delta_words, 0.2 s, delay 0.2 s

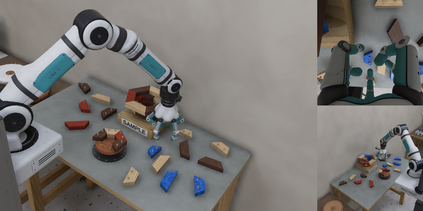R 103 952 1166, -1 100 4, 6 4 -100, 76, tips 0 -37 147, 26 -8 108, 30 41 147, -30 41 146, -25 -9 108. Base. Camera 1048, 5 58 82, 100 -8 0

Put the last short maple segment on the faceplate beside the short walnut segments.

R right 75 down 17 away 40 tipaway 1 cw 23 tipright 1 close 1t500500500i500500500m500500500r500500500l500500500 B500500500
